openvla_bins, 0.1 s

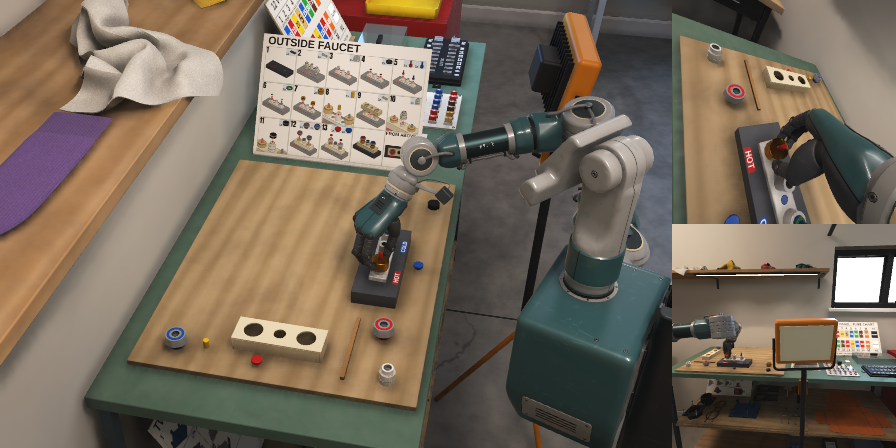R 84 68 1678, 1 79 61, -82 35 -44, 25, tips 14 27 124, 24 69 125, 6 63 124, -10 43 56, -22 42 50. Base. Camera 1152, 0 -80 -60

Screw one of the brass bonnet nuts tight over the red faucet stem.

128 128 128 128 128 128 24 128 128 128 128 128 128 128 128 128 128 128 128 128 128 128 128 128 128
